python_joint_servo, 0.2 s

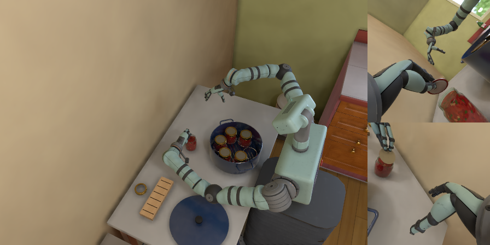R joints 81 80 -57 106 101 -77 56, 558 -264 1043, 0 0 -100, 97 26 0, 81, tips 13 -11 103, 18 89 104, 3 89 105. L joints 64 17 -15 52 137 -85 -54, 606 -17 976, 1 -77 -64, 0 64 -77, 0, tips 13 -33 105, 18 -45 106, 3 -46 105. Torso joints 217. Base. Camera 105 937 2345, 32 -57 -76, -90 -44 -4
right.servo_j([1.421, 1.401, -1.001, 1.855, 1.769, -1.343, 0.976])
right.gripper.move(0.081)
right.move_thumb(0.013, -0.011, 0.103)
right.move_index(0.018, 0.089, 0.104)
right.move_middle(0.003, 0.089, 0.105)
left.servo_j([1.116, 0.292, -0.257, 0.900, 2.396, -1.492, -0.935])
left.gripper.move(0.000)
left.move_thumb(0.013, -0.033, 0.105)
left.move_index(0.018, -0.045, 0.106)
left.move_middle(0.003, -0.046, 0.105)
torso.move(0.217)
base.move(0.000, 0.000, 0.000)

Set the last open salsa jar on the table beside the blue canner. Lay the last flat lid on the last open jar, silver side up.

right.move_index(0.018, 0.090, 0.104)
right.move_middle(0.004, 0.090, 0.105)
left.servo_j([1.103, 0.283, -0.271, 0.929, 2.357, -1.433, -0.901])
left.move_thumb(0.014, -0.041, 0.102)
left.move_index(0.017, -0.040, 0.104)
left.move_middle(0.003, -0.045, 0.105)
